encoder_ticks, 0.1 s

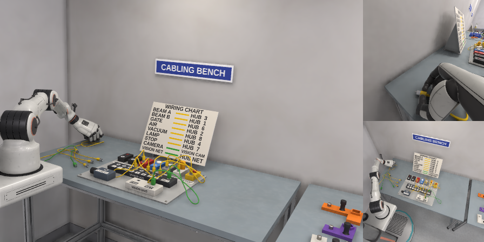R joints -35 77 37 148 -71 -20, 855 356 7, 48 17 -86, 34 -94 0, 2, tips 25 49 155, 26 81 156, 9 62 94, -14 59 84, -31 58 75. Torso joints 573. Base. Camera -794 -1199 671, 85 47 -22, 50 -87 6
1648,2924,2468,3729,1238,1823,2,25,49,155,26,81,156,9,62,94,-14,59,84,-31,58,75,573,0,0,2048

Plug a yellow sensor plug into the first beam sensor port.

1648,2933,2460,3726,1241,1826,0,25,52,154,26,78,155,9,63,94,-14,59,84,-30,58,75,573,0,0,2048
